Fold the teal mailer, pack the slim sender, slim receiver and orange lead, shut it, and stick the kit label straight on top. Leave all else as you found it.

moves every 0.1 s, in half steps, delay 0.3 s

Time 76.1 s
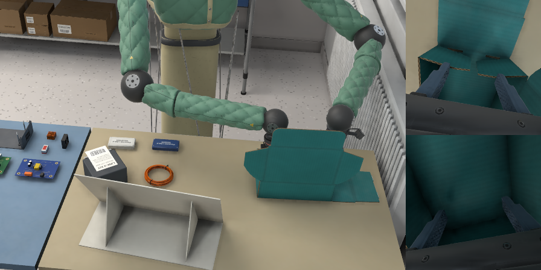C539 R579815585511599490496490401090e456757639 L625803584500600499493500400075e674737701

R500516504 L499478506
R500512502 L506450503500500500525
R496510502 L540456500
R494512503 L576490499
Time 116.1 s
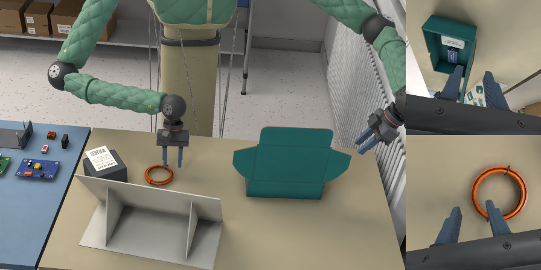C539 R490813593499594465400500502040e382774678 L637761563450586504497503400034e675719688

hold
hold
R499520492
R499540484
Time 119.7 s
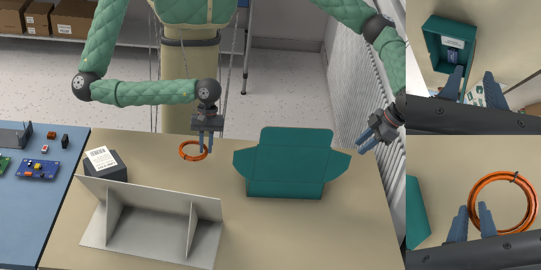C539 R521795593499594466400500502018e410775662 L637761563450586504497503400034e675719688

R602488495e606488474
R602490497e604486478
R602494497e607484480
R602494497e607480484
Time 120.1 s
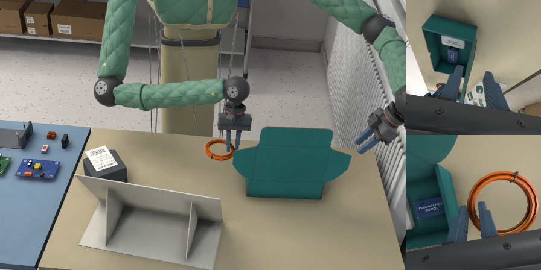C539 R544792591499594466400500502018e431774655 L637761563450587504497503400034e676719688

R600496497e605478488
R600496499e606474490
R600498497e606470494
R592516495e597474501
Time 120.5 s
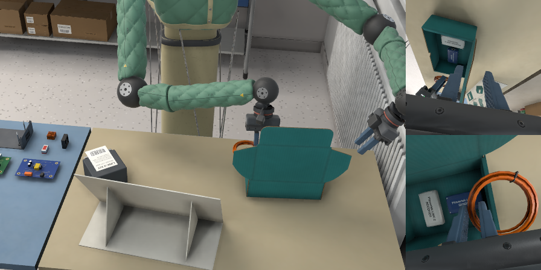C539 R568791589499594466400500502018e453771651 L637761563450586504497503400034e676719688

R574542495e581484509
R537568493e550500515
R507586493e524510518
R494580497
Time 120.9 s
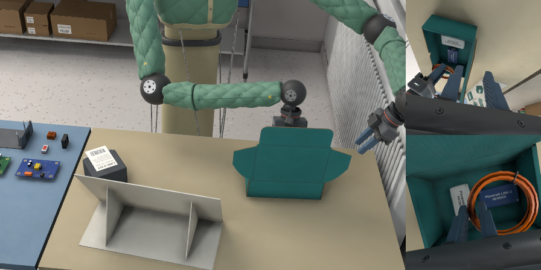C539 R590793588499594466400500502018e474766650 L637761563450587504497503400034e676719688

R494556501
R496536502
R498522502
R498510502
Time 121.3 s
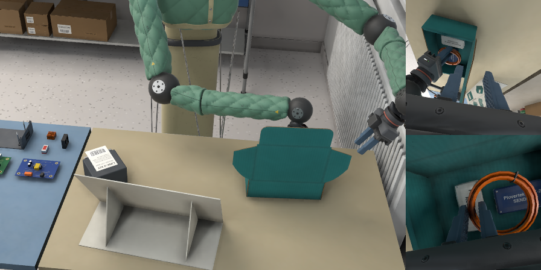C539 R595810586499594466400500502018e478768654 L637761563450587504497503400034e675719688

R498500502500500500516
R496496502
hold
hold
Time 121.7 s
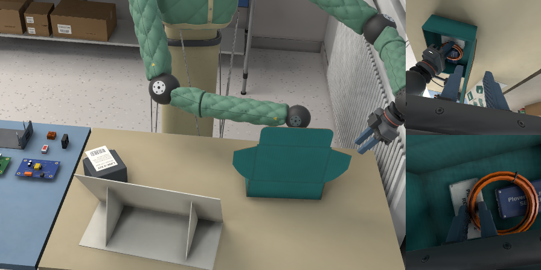C539 R595816586499594466400500502018e479770656 L637761563450587504497503400034e676719688

hold
hold
R499452506
R497408510e508474477
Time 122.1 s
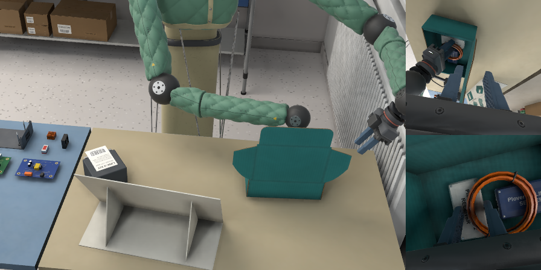C539 R595816586499594466400500502034e479770656 L637761563450587504497503400034e675719688

R491398511500498498500e500472474
R479412510498492498500e486480477
R459438508496480496500
R440462506493470493500
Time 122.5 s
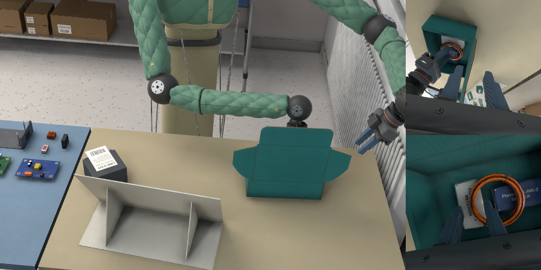C539 R595804587500594465400500502034e478768653 L637761563450586504497503400034e675719688

R432476502491466491500
R430480502491466491500
R428480505493466491500e403500491
R430480504493466491500
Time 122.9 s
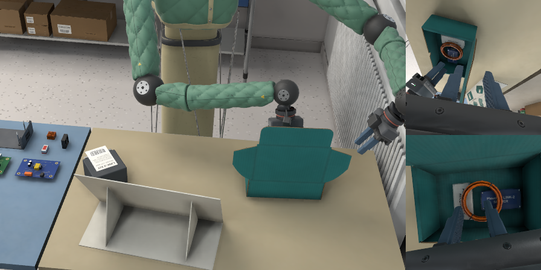C539 R585792589510592462401504485034e465768650 L637761563450586504497503400034e675719688

R432480502491466491500
R430480504491464491500
R432478504491464491500
R430478502493466491500
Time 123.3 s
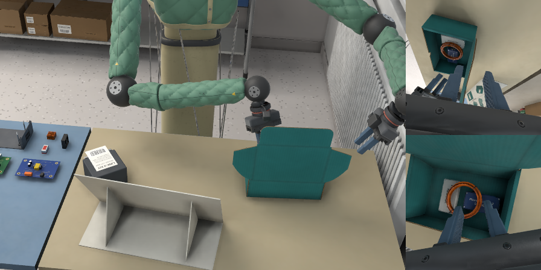C539 R570788589527588461409509459034e441769649 L637761563450587504497503400034e676719688

R428480503493466491500
R430480502491466491500e410472504
R434480500491464491500
R439478496493464491500
